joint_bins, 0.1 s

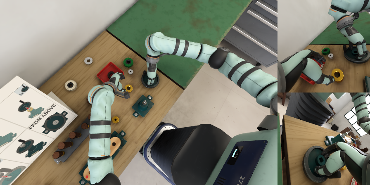R joints 56 39 -39 72 132 -114 -51, 499 -166 18, 0 0 -100, -54 84 0, 37, tips 13 14 104, 18 64 105, 4 64 105. L joints 69 27 -52 69 98 -62 26, 574 -36 69, -27 -31 -91, -75 66 -1, 50, tips 13 -8 104, 18 -71 106, 4 -71 105. Torso joints 235. Base. Camera 399 123 710, 13 -26 -96, -77 -64 6

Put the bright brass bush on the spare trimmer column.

128 128 128 128 128 128 128 116 128 128 128 128 128 128 128 128 128 128 128 128 128 129 127 126 158 128 128 128 128 128 128 128 128 128 128 128 128 128
